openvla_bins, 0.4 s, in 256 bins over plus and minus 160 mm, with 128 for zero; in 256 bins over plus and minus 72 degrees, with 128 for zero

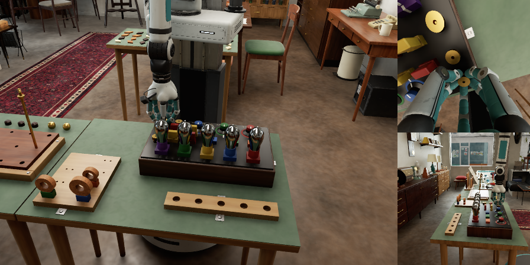R -124 -45 1095, -3 85 53, -12 -53 84, 19, tips 0 -17 147, 17 -6 147, 10 14 147, -10 14 147, -16 -6 147. Base. Camera 633, 3 -85 -53

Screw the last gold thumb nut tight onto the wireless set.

128 128 128 129 116 121 35 128 121 132 138 124 134 134 138 134 122 137 134 119 126 133 128 128 128
